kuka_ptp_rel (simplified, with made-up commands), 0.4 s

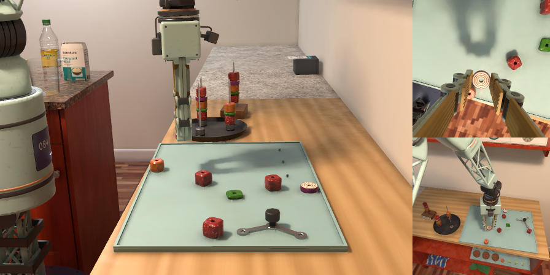R joints 30 33 115 -2 32 -39, 619 -344 996, 0 -2 -100, 18 -98 2, 36. Torso joints 159. Base. Camera 745 -1412 1308, -7 95 -30, 100 6 -3

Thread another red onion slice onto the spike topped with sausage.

PTP_REL {A1 -7.82, A2 -2.75, A3 1.10, A4 0.04, A5 1.66, A6 7.79}
GRIP(33.7)
